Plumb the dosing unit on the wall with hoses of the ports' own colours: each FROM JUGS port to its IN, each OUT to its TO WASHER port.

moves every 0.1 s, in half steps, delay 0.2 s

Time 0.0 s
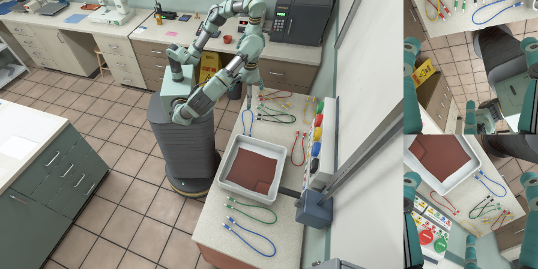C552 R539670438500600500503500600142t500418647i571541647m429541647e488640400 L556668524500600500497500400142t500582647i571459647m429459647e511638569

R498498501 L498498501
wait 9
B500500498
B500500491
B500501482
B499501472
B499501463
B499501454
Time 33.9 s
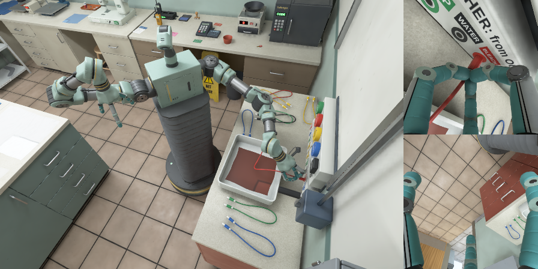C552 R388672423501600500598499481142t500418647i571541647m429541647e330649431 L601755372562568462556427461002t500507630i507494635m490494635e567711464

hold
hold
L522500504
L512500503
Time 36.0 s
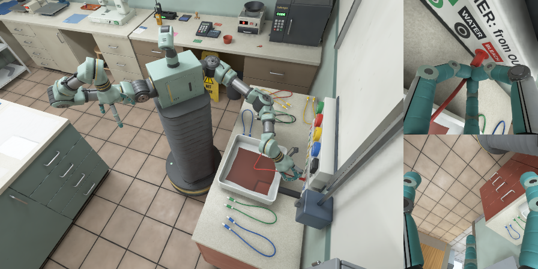C552 R389672422500600500598500481142t500418647i571541647m429541647e330649432 L600755372564567463556426462001t500509632i508498636m492499636e567712464

Lt500496497m512504491
Lt500500499i493501493m507501494
L499496504t500507500i503495495m497495496
Lt500511501i509491496m490491497
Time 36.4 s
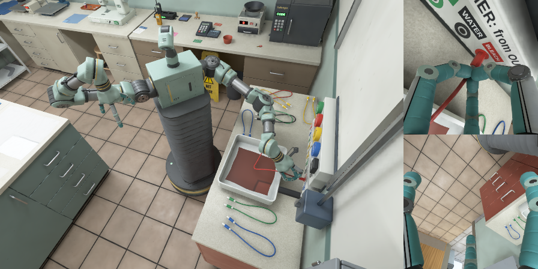C552 R389672422500600500598500481142t500418647i571541647m429541647e330649432 L600755372564567463556426462001t500509632i508499636m492499635e567712465

Lt500511502i511491499m489490499
Lt500506501m490492500
Lt500502500i504498501m496497501
hold
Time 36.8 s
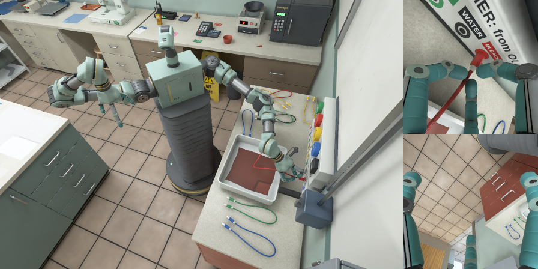C552 R389672422500600500598500481142t500418647i571541647m429541647e330649432 L600755372564567463556426462019t500519633i514492632m485492632e567712465

Lm501501500
L501498502
L502498501
hold
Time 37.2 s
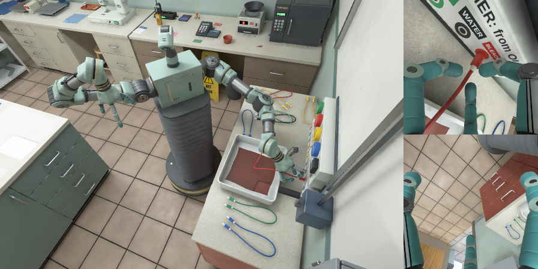C552 R389672422500600500598500481142t500418647i571541647m429541647e330649432 L600755372564567463556426462027t500521633i518490633m481489633e567712465

L502496501
L501494504
L498490506
L493482510
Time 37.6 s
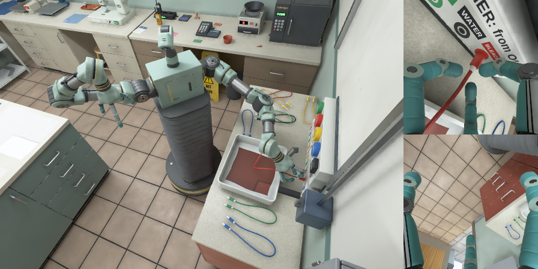C552 R389672422500600500598500481142t500418647i571541647m429541647e330649432 L600755372564567463556426462026t500521633i518490633m482490633e567712464

L486474513
L477462516
L469452520
L460440524
